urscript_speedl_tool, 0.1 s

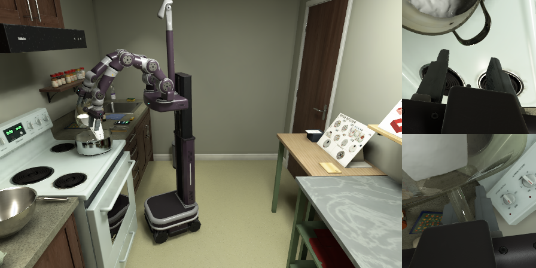R -861 435 1741, -47 88 -2, -59 -34 -73, 18. L -693 527 1523, -27 96 -3, 81 21 -55, 50. Base. Camera 808, 0 35 94, 100 0 0

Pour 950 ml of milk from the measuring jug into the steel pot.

speedl(in_tool([0.007, 0.006, -0.009, 0.02, -0.07, -0.03]), a=5) # right
rq_move(254) # right
speedl(in_tool([0.000, 0.000, 0.000, 0.00, 0.00, 0.00]), a=5) # left
rq_move(118) # left
set_base([0.000, 0.000, 0.00])
